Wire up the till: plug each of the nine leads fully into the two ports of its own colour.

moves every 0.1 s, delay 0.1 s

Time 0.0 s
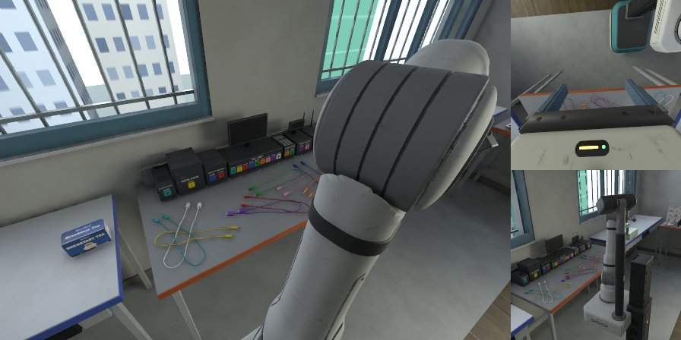C537 R590588354500600501414500449110e525522289 E469537

hold
B500500498
B500500491
B500500481
B500500468
R501500500 B500500456
R501500499 B500500444
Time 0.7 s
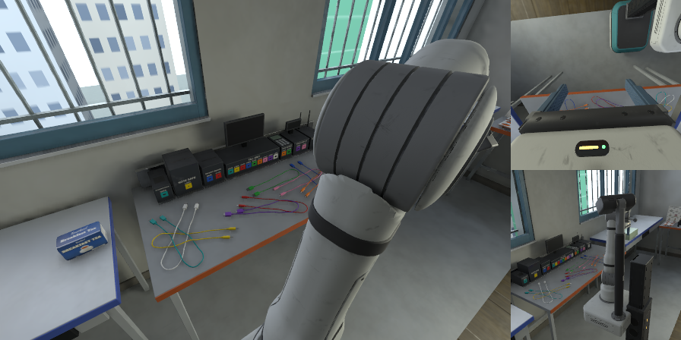C537 R590588354500600501414500449110e525522289 E469537

B500500432
B501500421
R501500500 B501501412
B500501404
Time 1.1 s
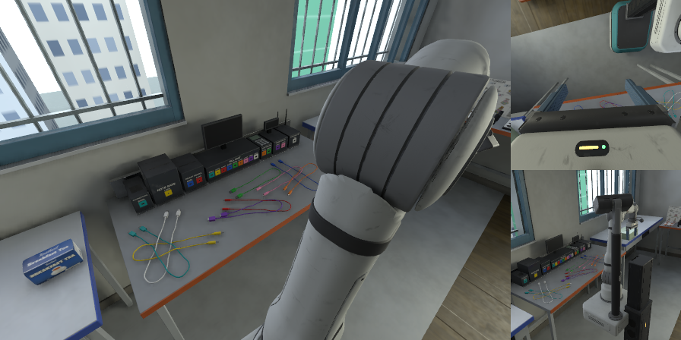C537 R591588354500600501414500449110e525522289 E469537

B500501395
R500500498 B500501389
R500500499500501500500 B501500384
B500503381
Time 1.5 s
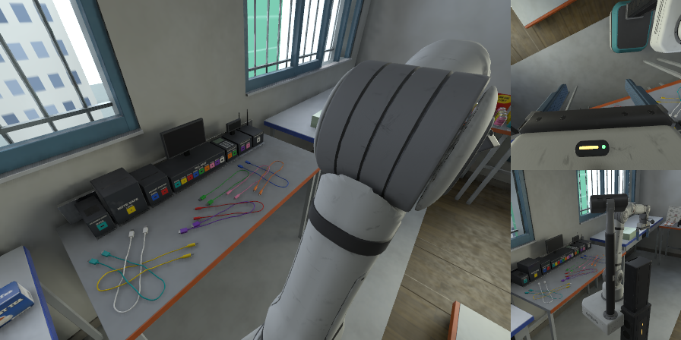C537 R591588354500600501414500449110e526522289 E469537

B500503378
B502500378
B501502380
B498506388
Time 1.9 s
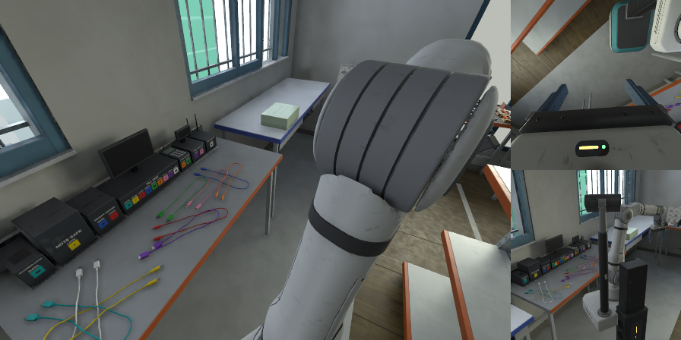C537 R590590354500600500414500450110e524522287 E469537

B500503393
B502501400
B500506410
B500506415
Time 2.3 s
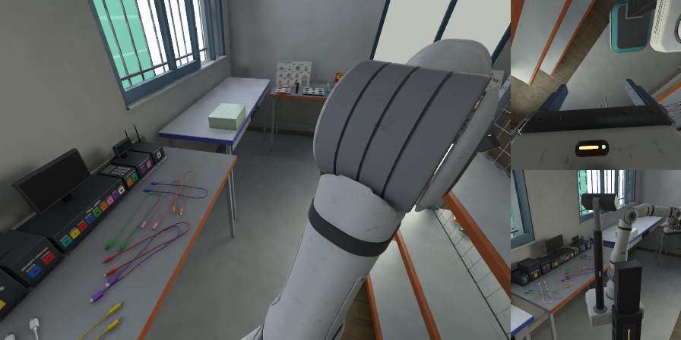C537 R590590354499600500414499450110e524522286 E469537

R498497496 B502503421
B502505427
B500508440
R497496493 B502506450
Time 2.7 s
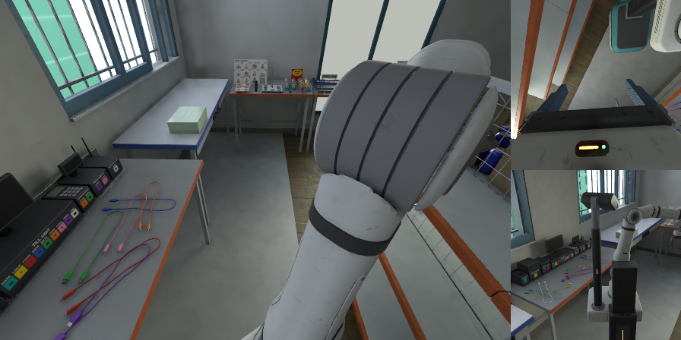C537 R591588354500600501414500450110e525522290 E469537

R500501503500499500500 B503505457
R501503505 B502507470
R498498497
B506507488
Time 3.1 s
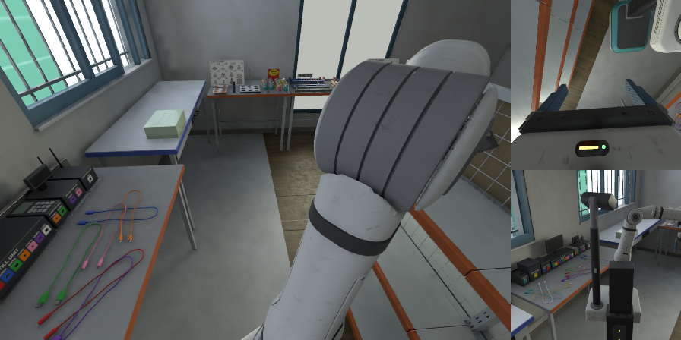C537 R590588354500600501414500449110e525522290 E469537

R500501504 B512507492
B518507493
B525507493
B531506491
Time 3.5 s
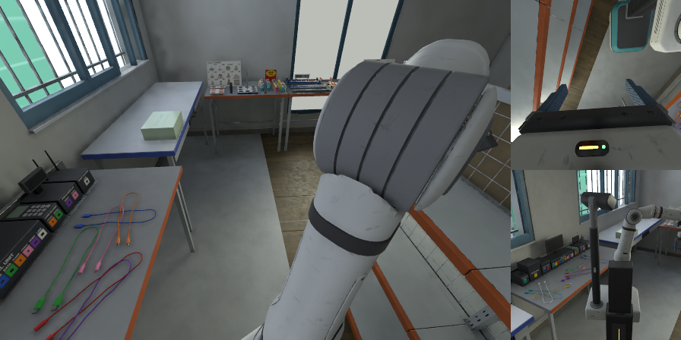C537 R590588355500600501414500449110e524522291 E469537

B537505487
B542504484
B547504484
B552503484
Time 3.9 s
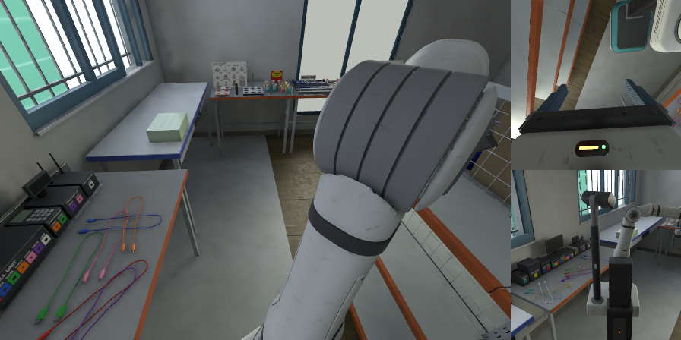C537 R590588355500600501414500449110e525522290 E469537

B555502484
B557502484
B559501484
B560500484
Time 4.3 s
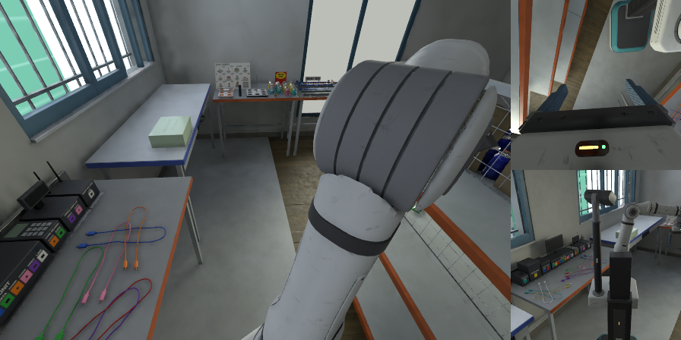C537 R590588355500600501414500449110e525522290 E469537

B560500484
B559499484
B558498484
B556498484
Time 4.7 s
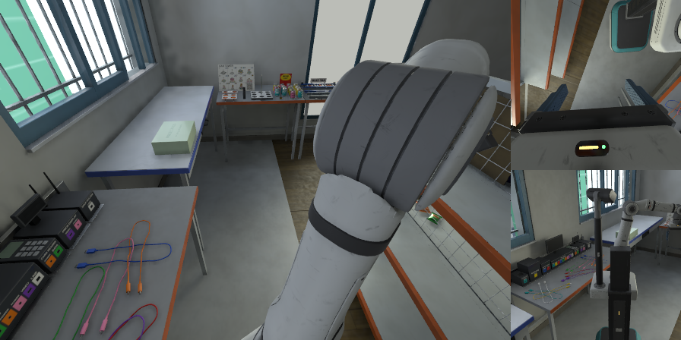C537 R590588354500600501414500449110e523522292 E469537

B553497487
B549497488
B544497490
B539497493
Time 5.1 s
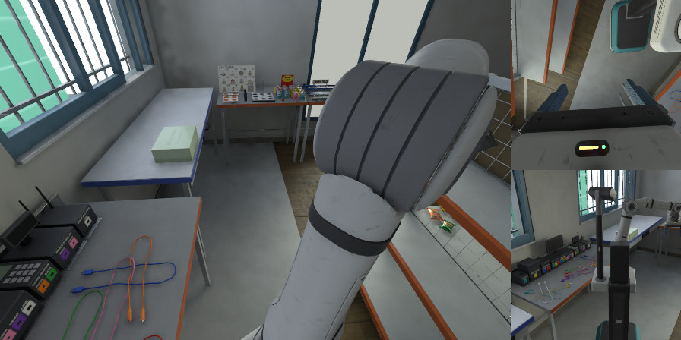C537 R590588354500600501414500449110e524522291 E469537

B534496495
B528496497
B521496500
B515496503
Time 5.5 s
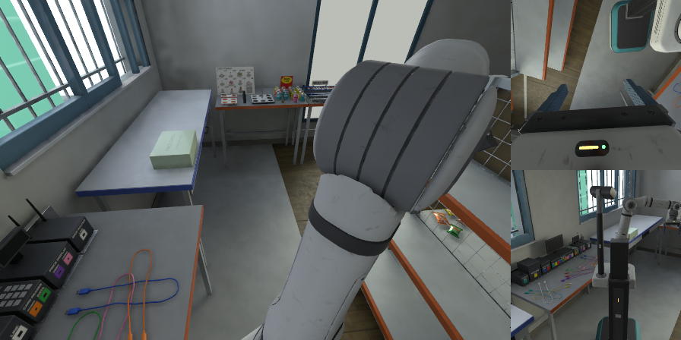C537 R590588354500600501414500449110e525522290 E469537

B508496504
B503496506
B500496514
B500496527
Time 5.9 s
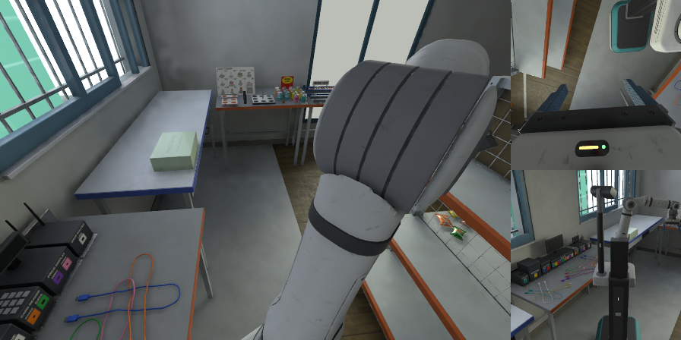C537 R590588354500600501414500449110e525522289 E469537

R499500501 B500496542
B500496557
B499495573
R499500500 B499495585
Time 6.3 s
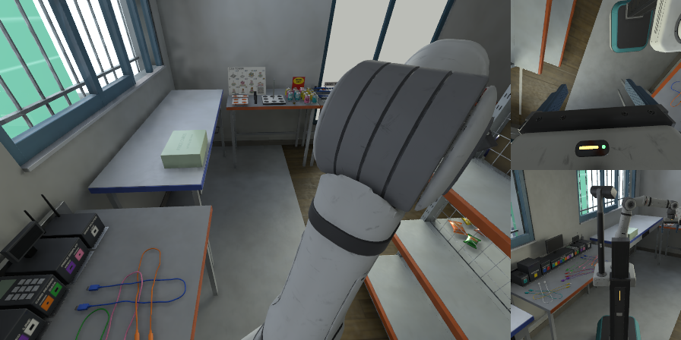C537 R590588355500600501414500449110e525522289 E469537

B498495595
R499500501 B499495603
B498494609
R500500500500499500500 B498494613
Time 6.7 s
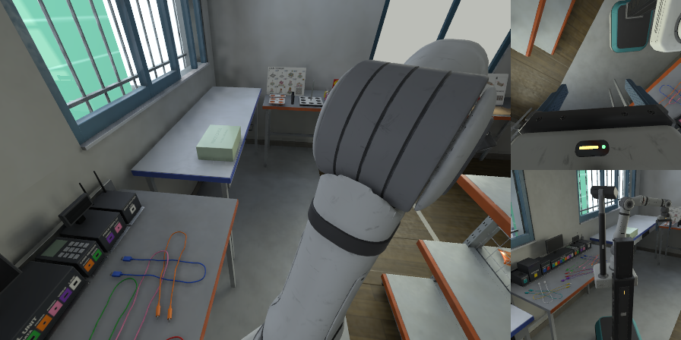C537 R590588355500600501414500449110e524522290 E469537

B498494616
B499494613
B501495611
B500493604
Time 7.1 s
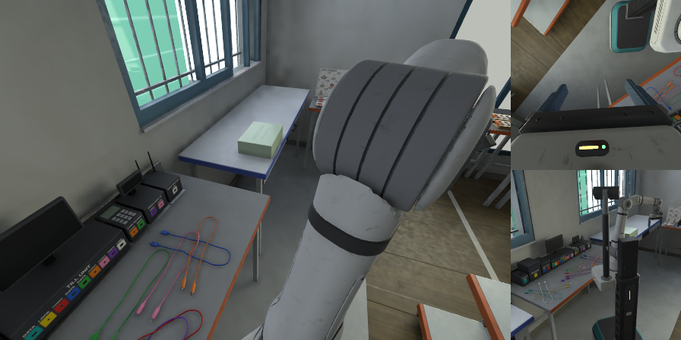C537 R590588355500600501414500448110e523522290 E469537

B499492592
R504501499 B501494576
B502495562
R498499500 B501493548
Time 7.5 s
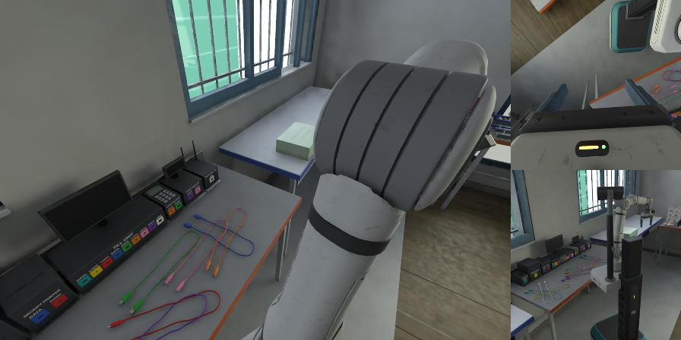C537 R590588355500600501414500448110e525522289 E469537

R505501498500501500500 B502493533
hold
hold
hold
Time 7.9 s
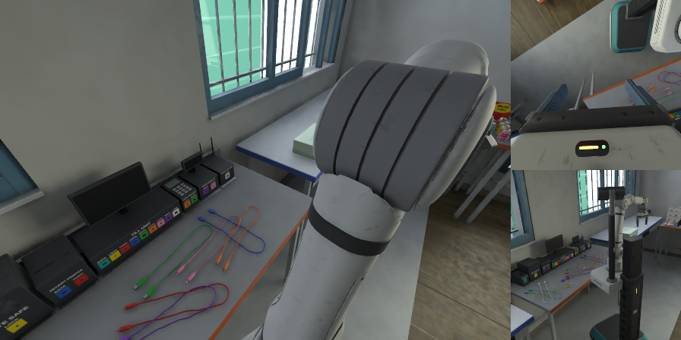C537 R590588354500600501414501449110e525522289 E469537

hold
R500499499
hold
hold
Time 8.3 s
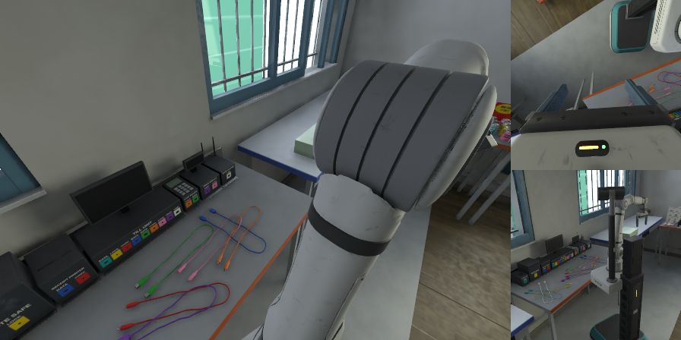C537 R590588354500600501414501449110e525522289 E469537

hold
hold
hold
B500500500
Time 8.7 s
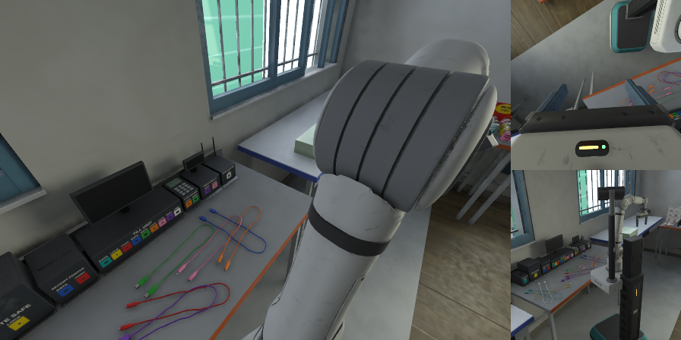C537 R590588354500600501414501449110e525522289 E469537

R500503500e500503500
R500509499e500509500
R500516500e500517500
R499522501e500521500
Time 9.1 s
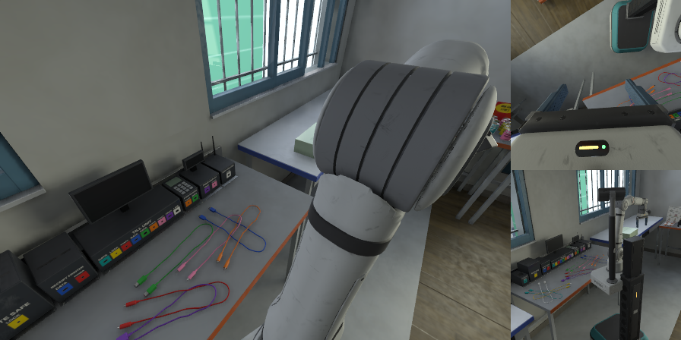C537 R590589354500600501414501449110e525522289 E469537

R500526500e500522500
R500526500e500522500
R500524500e500522500
R500521500e500522500
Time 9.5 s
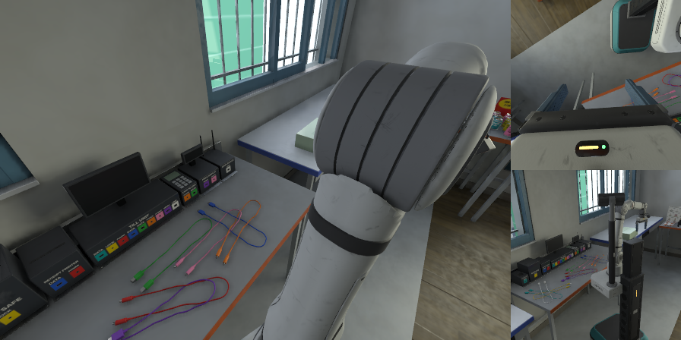C537 R590590354500600501414501449110e525522289 E469537

R500521500e500522500
R500521500e500522500
R500522500e500522500
R500522500e500522500
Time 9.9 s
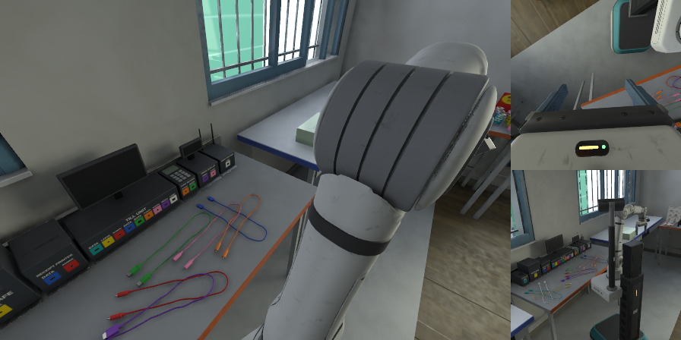C537 R590590354500600501414501449110e525521289 E469537

R500521500e500522500
R500522500e500522500
R500522500e500522500
R500522500e500522500
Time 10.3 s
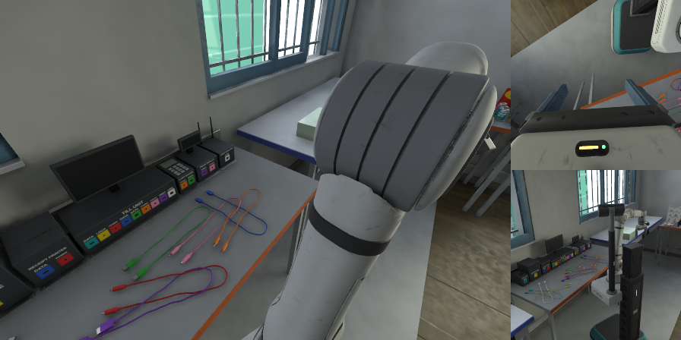C537 R590590354500600501414501449110e525522289 E469537

R500519500e500522500
R500513500e500520500
R500506500e500512500
hold
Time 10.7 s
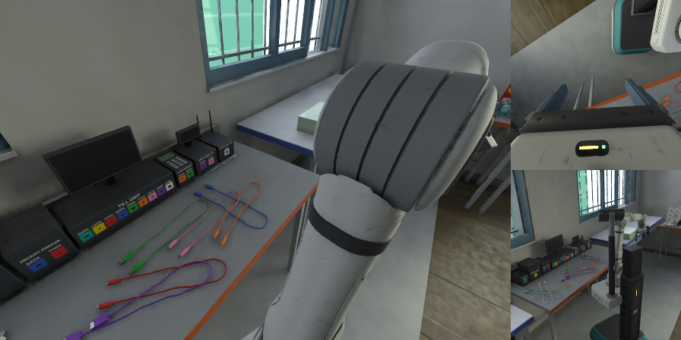C537 R590588354500600501414500449110e525522289 E469537

hold
hold
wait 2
E513503
E540508
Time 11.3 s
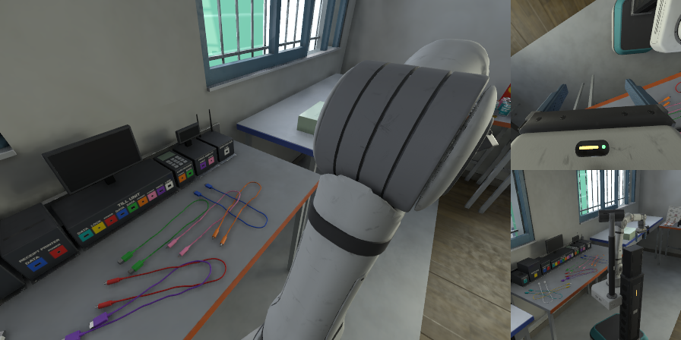C537 R590588354500600501414501449110e525522289 E469537

E576514
E608520
E629524
E633525
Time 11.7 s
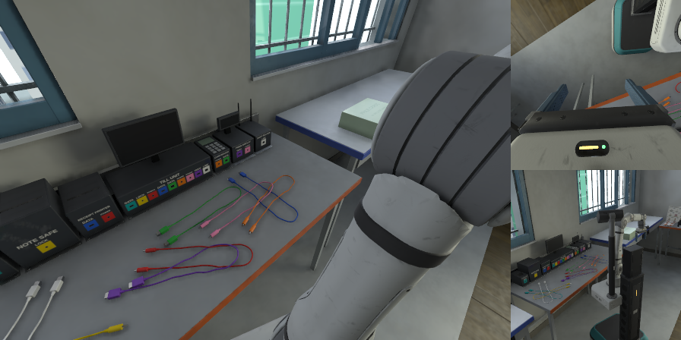C540 R624587321500600501403501477110e542521279 E487540

E620523
E592518
hold
hold
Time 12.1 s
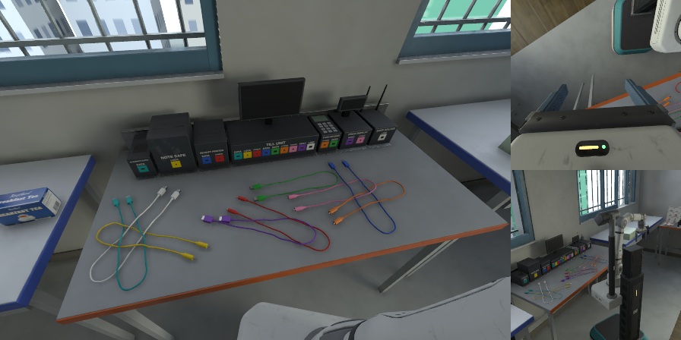C545 R652585253501600500403501525110e560519254 E514545

hold
hold
hold
hold
hold
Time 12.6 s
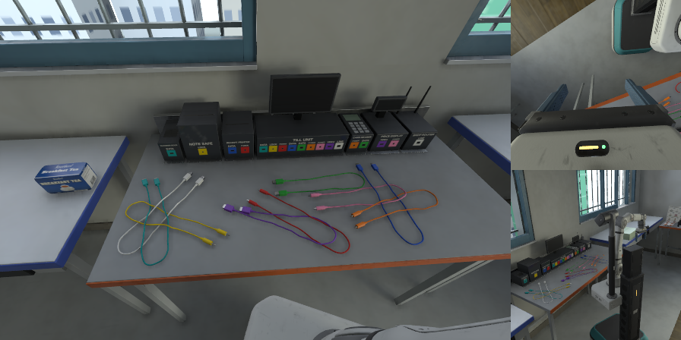C546 R653585244501600500405501530110e561519250 E517546

R495502505501498500497
R488505513502495500500
R477509525503490501488
R468512535505485501477
R460515543506482501500
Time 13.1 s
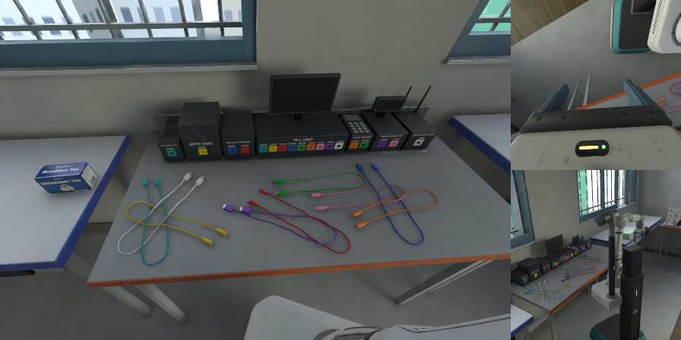C546 R646588251500600503402499521096e553518251 E517546

R456516547507481502484
R455517548507480502500
R455518548507480502487
R454518549508480502500
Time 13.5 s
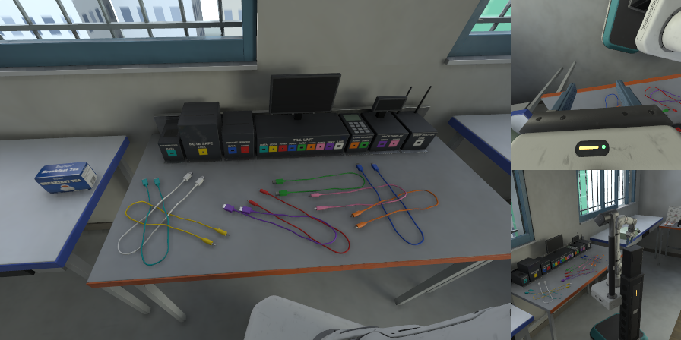C546 R629595270496599512400497493071e540518251 E517546

R454517549508480502487
R454517549508480502500
R454517548507479502486
R454517548508479502500
